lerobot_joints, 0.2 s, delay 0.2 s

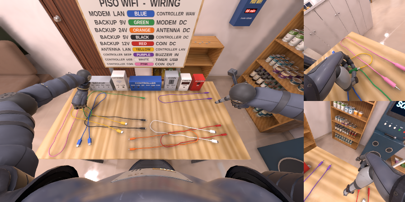R joints 96 78 -113 128 -138 92 -34, 451 -421 163, 34 3 -94, 10 -100 0, 72, tips 15 -12 123, 15 106 124, 6 43 74, -10 40 66, -21 39 60. L joints 71 46 -93 59 -103 106 1, 500 473 40, 5 17 -98, 96 -29 0, 0, tips 15 -35 106, 18 -56 109, 6 -45 62, -10 -43 56, -22 -42 51. Torso joints 721. Base. Head 0 54. Camera 123 0 623, 58 0 -81, 0 -100 0
{"right_j1.pos": 95.6, "right_j2.pos": 78.2, "right_j3.pos": -113.1, "right_j4.pos": 127.9, "right_j5.pos": -138.2, "right_j6.pos": 92.3, "right_j7.pos": -33.8, "right_grip.pos": 75, "right_thumb_x.pos": 15.1, "right_thumb_y.pos": -12.3, "right_thumb_z.pos": 123.0, "right_index_x.pos": 15.4, "right_index_y.pos": 105.6, "right_index_z.pos": 123.8, "right_middle_x.pos": 6.0, "right_middle_y.pos": 43.4, "right_middle_z.pos": 74.2, "right_ring_x.pos": -9.8, "right_ring_y.pos": 40.1, "right_ring_z.pos": 66.3, "right_little_x.pos": -21.5, "right_little_y.pos": 39.3, "right_little_z.pos": 59.7, "left_j1.pos": 71.1, "left_j2.pos": 45.7, "left_j3.pos": -93.2, "left_j4.pos": 59.0, "left_j5.pos": -103.2, "left_j6.pos": 105.9, "left_j7.pos": 1.0, "left_grip.pos": 0, "left_thumb_x.pos": 15.2, "left_thumb_y.pos": -35.1, "left_thumb_z.pos": 105.7, "left_index_x.pos": 18.5, "left_index_y.pos": -56.0, "left_index_z.pos": 108.6, "left_middle_x.pos": 6.3, "left_middle_y.pos": -44.7, "left_middle_z.pos": 62.4, "left_ring_x.pos": -10.5, "left_ring_y.pos": -42.7, "left_ring_z.pos": 55.9, "left_little_x.pos": -21.9, "left_little_y.pos": -41.6, "left_little_z.pos": 51.1, "t1.pos": 721.4, "forward.pos": 0.0, "left.pos": 0.0, "turn_left.pos": 0.0, "pan.pos": 0.1, "tilt.pos": 54.3}

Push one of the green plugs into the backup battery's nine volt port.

{"right_j1.pos": 95.6, "right_j2.pos": 78.2, "right_j3.pos": -113.1, "right_j4.pos": 127.9, "right_j5.pos": -138.3, "right_j6.pos": 92.3, "right_j7.pos": -33.8, "right_grip.pos": 75, "right_thumb_x.pos": 14.9, "right_thumb_y.pos": -12.0, "right_thumb_z.pos": 123.1, "right_index_x.pos": 15.6, "right_index_y.pos": 105.6, "right_index_z.pos": 124.2, "right_middle_x.pos": 6.0, "right_middle_y.pos": 43.4, "right_middle_z.pos": 74.1, "right_ring_x.pos": -9.8, "right_ring_y.pos": 40.2, "right_ring_z.pos": 66.1, "right_little_x.pos": -21.3, "right_little_y.pos": 39.3, "right_little_z.pos": 59.7, "left_j1.pos": 67.3, "left_j2.pos": 42.7, "left_j3.pos": -92.7, "left_j4.pos": 51.8, "left_j5.pos": -101.8, "left_j6.pos": 102.6, "left_j7.pos": 1.2, "left_grip.pos": 0, "left_thumb_x.pos": 15.9, "left_thumb_y.pos": -40.9, "left_thumb_z.pos": 102.9, "left_index_x.pos": 19.8, "left_index_y.pos": -49.9, "left_index_z.pos": 104.5, "left_middle_x.pos": 6.3, "left_middle_y.pos": -44.8, "left_middle_z.pos": 62.4, "left_ring_x.pos": -10.7, "left_ring_y.pos": -43.0, "left_ring_z.pos": 55.7, "left_little_x.pos": -21.4, "left_little_y.pos": -41.6, "left_little_z.pos": 51.0, "t1.pos": 721.4, "forward.pos": 0.0, "left.pos": 0.0, "turn_left.pos": 0.0, "pan.pos": 0.1, "tilt.pos": 54.3}
